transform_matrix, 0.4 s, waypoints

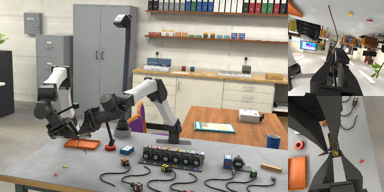R 456 -160 148, 5 58 -81, 99 -10 -2, 24. L 451 -140 163, -9 -94 -33, 100 -10 0, 22. Camera 1822 179 628, -98 -3 -20, -4 100 4
right matrix: 0.093 0.995 0.047 0.456 0.805 -0.103 0.584 -0.160 0.586 -0.017 -0.810 0.148; gripper: 0.024
left matrix: 0.034 0.995 -0.093 0.451 0.332 -0.099 -0.938 -0.140 -0.943 0.001 -0.334 0.163; gripper: 0.022

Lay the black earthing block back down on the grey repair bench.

right matrix: 0.093 0.995 0.046 0.456 0.805 -0.103 0.584 -0.160 0.586 -0.017 -0.810 0.148; gripper: 0.014
left matrix: 0.031 0.995 -0.094 0.451 0.335 -0.099 -0.937 -0.141 -0.942 -0.003 -0.336 0.163; gripper: 0.000
